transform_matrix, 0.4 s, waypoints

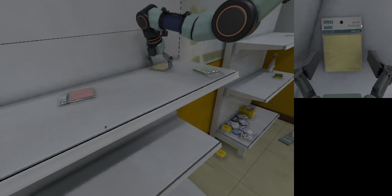R 542 9 1151, 14 -38 -92, -93 -35 0, 96. Base. Camera 1 480 1357, 73 -50 -47, -59 -80 -6
matrix: 0.325 -0.935 0.142 0.542 -0.856 -0.355 -0.376 0.009 0.402 0.001 -0.916 1.151; gripper: 0.096
base: 0.000 0.000 0.000

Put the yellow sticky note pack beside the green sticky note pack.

matrix: 0.325 -0.934 0.146 0.543 -0.856 -0.356 -0.375 0.010 0.402 -0.003 -0.916 1.150; gripper: 0.070
